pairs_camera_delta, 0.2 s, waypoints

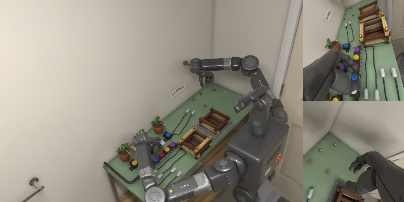R 349 -110 1896, 10 79 61, 74 -47 49, 26, tips 15 27 125, 24 67 126, 7 68 126, -10 41 66, -21 39 59. L 41 289 1612, 22 80 55, -32 59 -74, 27, tips 15 -26 124, 23 -68 125, 6 -68 125, -10 -40 66, -21 -39 59. Base. Camera 1391, -10 -77 -63

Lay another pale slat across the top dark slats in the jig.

R: position x=+0 y=+0 z=+0 rotation rx=+0.0 ry=+0.0 rz=+0.1 grip=+1 thumb thumb_x=+0 thumb_y=+0 thumb_z=+0 index index_x=+0 index_y=+0 index_z=+0 middle middle_x=+0 middle_y=+0 middle_z=+0 ring ring_x=+0 ring_y=+0 ring_z=+0 little little_x=+0 little_y=+0 little_z=-1 | L: position x=-32 y=+80 z=-11 rotation rx=+1.5 ry=+15.7 rz=+9.4 grip=+2 thumb thumb_x=+0 thumb_y=+1 thumb_z=+0 index index_x=+0 index_y=-1 index_z=+0 middle middle_x=+0 middle_y=-1 middle_z=+0 ring ring_x=+0 ring_y=+0 ring_z=-1 little little_x=+0 little_y=+0 little_z=+0 | base forward=-1 left=+0 turn_left=+0.0
